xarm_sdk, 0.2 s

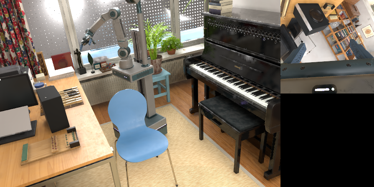R 405 -137 471, 64 66 -39, -51 75 42, 110. Base. Camera 1343 2046 1039, -51 -74 -44, -78 61 -12
arm.set_servo_cartesian([404.9, -136.7, 471.4, 133.2, 55.0, 173.2])
arm.set_gripper_position(850)
base.move(0.0, 0.0, 0.0)

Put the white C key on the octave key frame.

arm.set_servo_cartesian([403.1, -136.7, 472.1, 133.2, 55.1, 173.1])
base.move(12.9, 0.0, -0.1)
